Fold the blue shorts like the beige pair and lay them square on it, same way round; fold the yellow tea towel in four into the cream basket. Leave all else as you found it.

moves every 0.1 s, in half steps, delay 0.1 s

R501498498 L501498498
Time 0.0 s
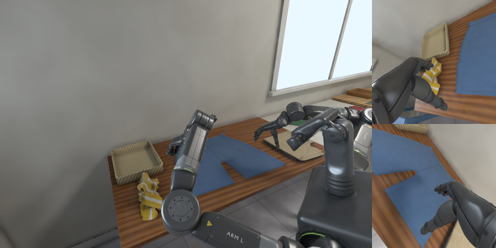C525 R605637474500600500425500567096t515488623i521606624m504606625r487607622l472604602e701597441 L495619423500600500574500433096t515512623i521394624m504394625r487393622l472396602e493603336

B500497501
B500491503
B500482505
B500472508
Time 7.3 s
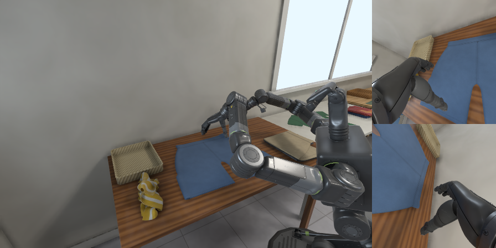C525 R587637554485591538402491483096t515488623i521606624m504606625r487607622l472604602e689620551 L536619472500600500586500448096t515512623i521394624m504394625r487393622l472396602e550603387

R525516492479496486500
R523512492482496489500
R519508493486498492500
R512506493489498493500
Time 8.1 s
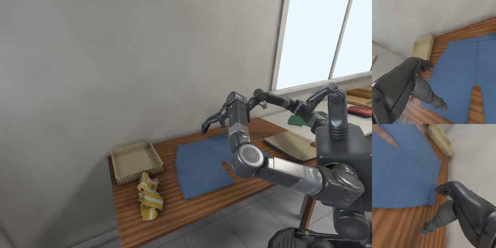C525 R593642551496598520402500481096t515488623i521606624m504606625r487607622l472604602e691620551 L536619472500600500586500448096t515512623i521394624m504394625r487393622l472396602e550603387

hold
hold
hold
R502494494
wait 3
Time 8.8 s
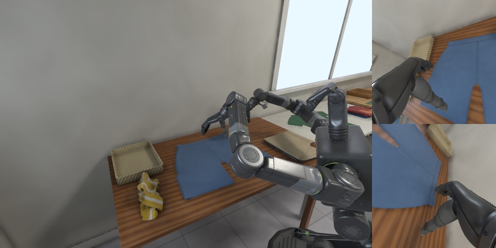C525 R593641551496598520402500481096t515488623i521606624m504606625r487607622l472604602e691620551 L536619472500600500586500448096t515512623i521394624m504394625r487393622l472396602e550603387

R498498499t500501501i500499501m500498500r500498500l500499501 L507500498500504500500t500499500i500501500m500502500r500502500l500501501
R496500499500498500500t500507501i500493501m500493500r500493500l500495503 L515500500500508500500t500493501i500507501m500507500r500507500l500505503
R496502501t500511501i500488501m500488500r500488500l500492504 L520502501500512500500t500489501i500512501m500512500r500512500l500508504
R496502501t500515501i500486501m500488500r500488500l501492504 L527504501500516500500t500485501i500514501m500512500r500512500l500508504
R493502504t500513500i500488500m500488500r500488500l501492504 L532506503500520500500t500487500i500512500m500512500r500512500l501508504
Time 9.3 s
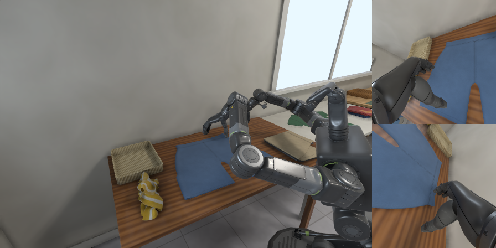C525 R592642551496598520402500481088t515495624i521598625m504599625r488599622l472599605e691620551 L538620473500600499583500445088t515505624i521402625m504401625r488401622l472401605e550604387

R491504504500498500500t500512500i500489500m500488500r500488500l500492503 L539508502500524500500t500488500i500511500m500512500r500512500l501508503
R488506505t500506500i500498500m500497500r500493500l500492502 L545510504500526500500t500489500i500505500m500504500r500507500l500508502
R488508505500498500500t501521498i500490499m500494499r500496500l500494501 L551512504501530498500t500498500i500501500m500501500r500501500l500504501
R486508506502498501500t500501500i500500499m500499500 L557512505502534499500t500498500i500501500m500501500r500502500l500504500
